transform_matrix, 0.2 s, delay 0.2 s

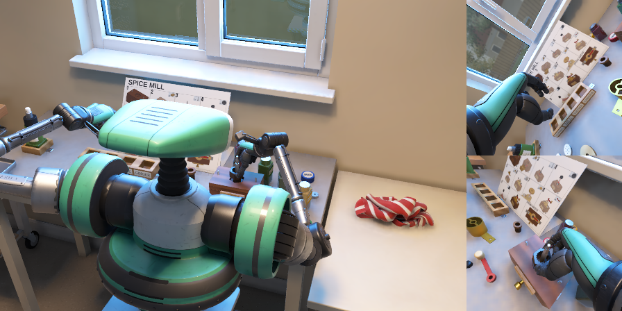R 536 17 115, -19 36 -91, 87 49 2, 23, tips 14 21 124, 14 72 125, 7 45 63, -10 43 56, -22 42 51. L 434 417 249, 40 19 -89, -89 30 -34, 36, tips 15 -22 124, 24 -72 126, 6 -72 125, -10 -40 66, -21 -39 60. Base. Camera -707 -373 1064, 79 25 -57, 31 -95 0
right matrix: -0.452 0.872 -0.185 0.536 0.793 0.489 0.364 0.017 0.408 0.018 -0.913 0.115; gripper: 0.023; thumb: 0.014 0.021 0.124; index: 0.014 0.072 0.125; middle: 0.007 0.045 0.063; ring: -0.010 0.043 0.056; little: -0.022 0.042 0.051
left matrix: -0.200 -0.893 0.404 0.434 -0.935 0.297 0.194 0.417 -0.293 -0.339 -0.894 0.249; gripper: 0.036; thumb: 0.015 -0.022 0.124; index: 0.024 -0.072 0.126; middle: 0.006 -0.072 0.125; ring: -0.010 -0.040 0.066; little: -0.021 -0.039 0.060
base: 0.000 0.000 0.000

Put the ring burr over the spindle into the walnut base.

right matrix: -0.457 0.869 -0.193 0.536 0.792 0.496 0.356 0.017 0.405 0.010 -0.914 0.111; gripper: 0.007; thumb: 0.016 0.043 0.118; index: 0.018 0.049 0.119; ring: -0.011 0.042 0.057
left little: -0.021 -0.039 0.059
